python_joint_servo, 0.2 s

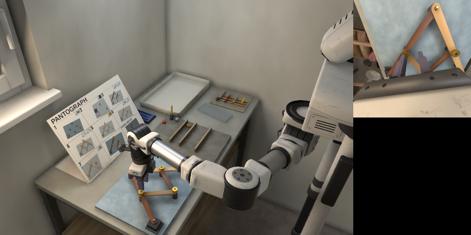R joints -80 96 91 95 85 88 153, 694 289 87, 1 1 -100, 21 -98 0, 30. Torso joints 602. Camera 227 890 928, 39 -71 -59, -87 -48 1
arm.servo_j([-1.400, 1.676, 1.596, 1.666, 1.476, 1.531, 2.667])
arm.gripper.move(0.030)
torso.move(0.602)

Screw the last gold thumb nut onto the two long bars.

arm.servo_j([-1.351, 1.712, 1.584, 1.748, 1.444, 1.532, 2.211])
arm.gripper.move(0.036)
